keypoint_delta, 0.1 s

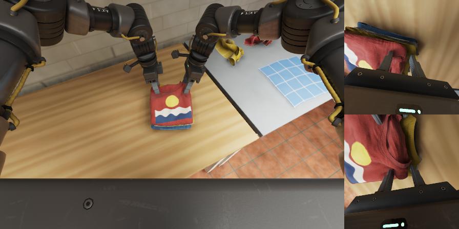R 58 557 460, -25 96 -14, -7 12 99, 45. L -67 557 458, 17 98 -12, -6 13 99, 45. Base. Head 0 60. Camera 644, 0 87 50, 100 0 0

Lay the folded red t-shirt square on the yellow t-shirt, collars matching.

R500501503500501499500501508 L500501502500500509500501499 B500500500 E499500
